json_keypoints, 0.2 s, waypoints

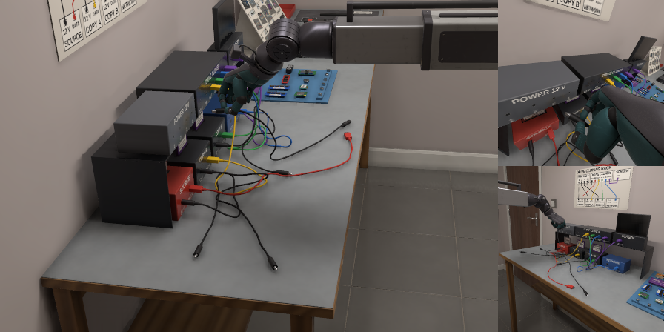R 802 151 209, 26 34 -90, 73 -68 -5, 0, tips 18 38 105, 20 56 103, 7 32 69, -8 29 63, -17 31 56. Base. Camera 180 1363 777, 38 -80 -46, -91 -41 -4
{"arm": {"points": [770.8, 110.4, 317.3, 794.6, 157.9, 209.2, 809.2, 144.3, 208.3], "thumb": [17.7, 37.8, 104.6], "index": [19.7, 56.2, 103.5], "middle": [7.0, 32.3, 69.3], "ring": [-7.7, 28.7, 63.5], "little": [-16.7, 31.2, 55.6]}, "base": [0.0, 0.0, 0.000]}

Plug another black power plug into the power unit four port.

{"arm": {"points": [774.6, 110.9, 316.5, 806.4, 153.4, 208.4, 818.4, 137.5, 207.5], "thumb": [20.6, 58.8, 87.6], "index": [22.9, 39.8, 91.2], "middle": [6.9, 32.7, 70.1], "ring": [-8.0, 29.0, 62.3], "little": [-16.6, 31.2, 56.7]}}
